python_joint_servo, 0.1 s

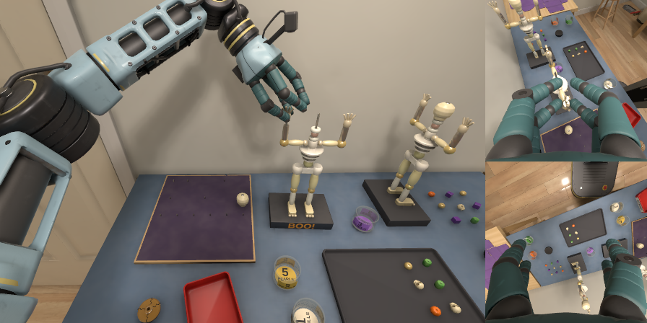R joints 163 45 -126 86 -45 115 124, 381 -281 377, 0 0 -100, 0 100 0, 112, tips 19 -66 131, 19 66 131, -19 66 131, -19 -66 131. L joints 109 33 -82 64 -47 87 -143, 546 78 299, -3 -69 -72, -100 4 0, 10, tips 19 13 131, 19 -13 131, -19 -13 131, -19 13 131. Torso joints 527. Base. Head 20 37. Camera 135 29 481, 75 27 -61, 34 -94 0
right.servo_j([2.847, 0.789, -2.206, 1.493, -0.780, 2.010, 2.170])
right.gripper.move(0.112)
right.move_thumb(0.019, -0.066, 0.131)
right.move_index(0.019, 0.066, 0.131)
right.move_middle(-0.019, 0.066, 0.131)
right.move_ring(-0.019, -0.066, 0.131)
left.servo_j([1.900, 0.572, -1.438, 1.110, -0.813, 1.519, -2.490])
left.gripper.move(0.010)
left.move_thumb(0.019, 0.013, 0.131)
left.move_index(0.019, -0.013, 0.131)
left.move_middle(-0.019, -0.013, 0.131)
left.move_ring(-0.019, 0.013, 0.131)
torso.move(0.527)
base.move(0.000, 0.000, 0.000)
head.move(0.346, 0.650)

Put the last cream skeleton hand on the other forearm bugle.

left.servo_j([1.891, 0.517, -1.440, 1.003, -0.780, 1.589, -2.483])
left.move_middle(-0.019, -0.010, 0.131)
left.move_ring(-0.019, 0.010, 0.130)
